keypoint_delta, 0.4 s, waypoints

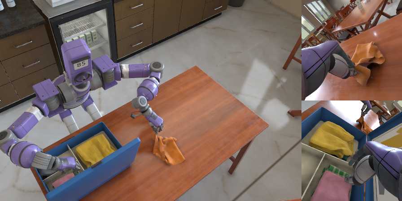R -379 1323 628, -8 100 -4, 89 9 45, 30, tips 15 24 124, 21 69 125, 4 69 126, -13 70 122. L 84 1394 922, 15 98 -9, -85 17 50, 0, tips 15 -40 125, 22 -50 125, 4 -47 126, -13 -47 122. Base. Camera 1486, 3 77 64, 100 -3 0

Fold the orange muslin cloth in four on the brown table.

R497493498518506512521497507t500500500i500500500m500500499r500500500 L497454494513497487511494485t501486495i499508496m500504498r500499500 B500500500
